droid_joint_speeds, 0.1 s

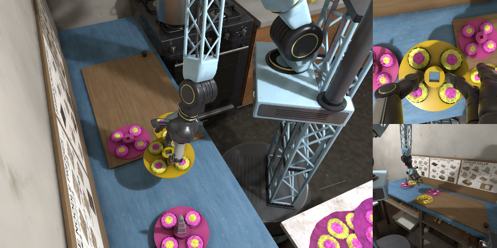R joints -21 31 30 136 84 -24 28, 443 355 158, 32 11 -94, 33 -94 0, 44, tips 0 -35 176, 30 99 175, 0 31 178, -30 99 175. Torso joints 585. Base. Camera 294 915 947, 11 -66 -75, -99 -15 -1

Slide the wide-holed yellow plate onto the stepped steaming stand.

[-0.21, -0.02, 0.29, -0.31, 0.91, -0.37, -0.38, 0.81, 0.000, 0.000, 0.000, 0.000, 0.000, 0.000, 0.000, 0.000, 0.000, 0.000, 0.000, 0.000, 0.003, 0.000, 0.000, 0.00]
